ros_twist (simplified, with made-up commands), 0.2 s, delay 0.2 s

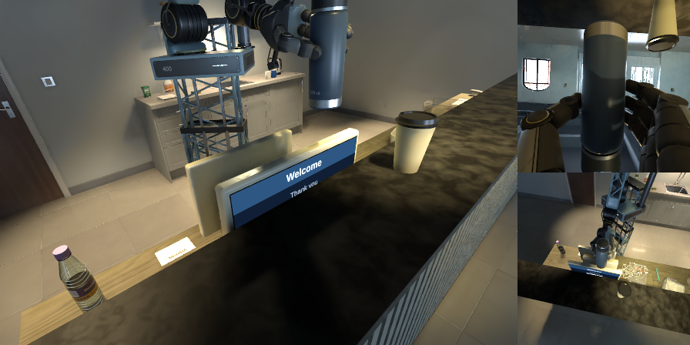R 557 480 638, 65 68 -34, -72 69 1, 63, tips 0 -44 175, 30 41 178, 0 42 178, -30 38 178. Camera 1145 413 675, -87 -14 -48, -12 99 -7

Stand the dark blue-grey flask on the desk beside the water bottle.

twist: {linear: {x: 0.144, y: -0.194, z: -0.022}, angular: {x: -0.04, y: 0.02, z: -0.27}}
gripper: {position: 0.049}
thumb: {thumb_x: 0.000, thumb_y: 0.000, thumb_z: 0.000}
index: {index_x: 0.000, index_y: 0.000, index_z: 0.000}
middle: {middle_x: 0.000, middle_y: 0.000, middle_z: 0.000}
ring: {ring_x: 0.000, ring_y: 0.000, ring_z: 0.000}
